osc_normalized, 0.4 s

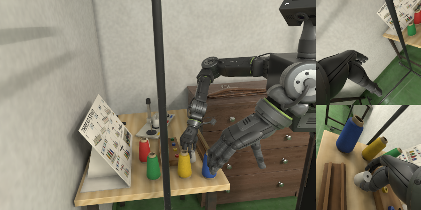R 445 -52 40, 0 0 -100, 49 87 0, 36, tips 13 15 105, 20 63 106, 5 63 105, -8 34 55, -18 33 50. L 370 422 317, 0 0 -100, -100 0 0, 81, tips 13 10 103, 18 -89 104, 3 -90 105, -11 -90 102, -24 -88 86. Base. Camera 476 829 605, 11 -93 -35, -99 -10 -6

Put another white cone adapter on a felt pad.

[0.000, 0.000, 0.000, 0.000, 0.000, 0.000, 0.71, 0.000, 0.020, 0.000, -0.003, -0.042, 0.000, 0.000, -0.022, 0.000, 0.000, 0.000, 0.000, 0.000, 0.000, 0.000, 0.000, 0.000, 0.000, 0.000, 0.000, 0.000, -1.00, 0.000, 0.000, 0.000, 0.000, 0.000, 0.000, 0.000, 0.000, 0.000, 0.000, 0.000, 0.000, 0.000, 0.000, 0.000, 0.000, 0.000, 0.000]
